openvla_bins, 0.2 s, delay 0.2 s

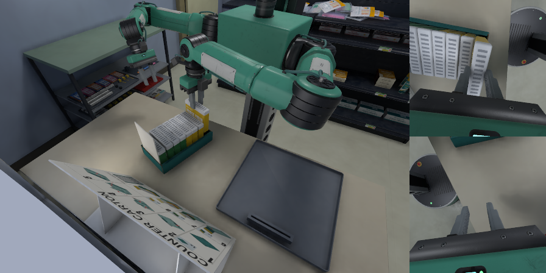R -242 -248 888, 23 84 48, -73 48 -48, 34. L -31 -127 761, -1 71 71, 73 -48 49, 28. Base. Camera 617, -1 -70 -71

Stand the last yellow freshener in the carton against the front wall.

128 128 128 128 128 128 79 130 135 138 122 124 132 43 128 128 128
